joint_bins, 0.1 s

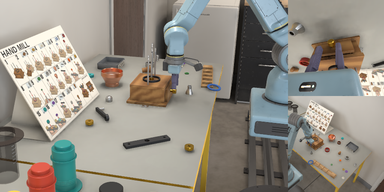R joints -13 30 8 119 -17 37 16, 469 138 822, -1 -1 -100, -1 100 -1, 36. Torso joints 427. Base. Camera 232 1560 1312, 23 -91 -35, -97 -25 2

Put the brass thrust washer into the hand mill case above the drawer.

136 122 132 125 124 143 108 145 128 128 128 128
